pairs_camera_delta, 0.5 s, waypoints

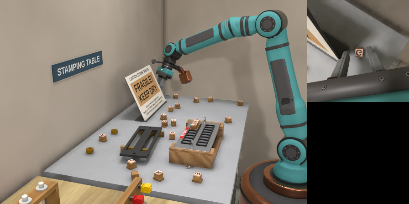R 28 -76 1837, -37 92 9, -44 -26 86, 40. Camera 527, -1 -96 -29

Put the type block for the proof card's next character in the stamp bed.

position x=+0 y=+34 z=+9 rotation rx=+0.0 ry=+1.2 rz=+0.3
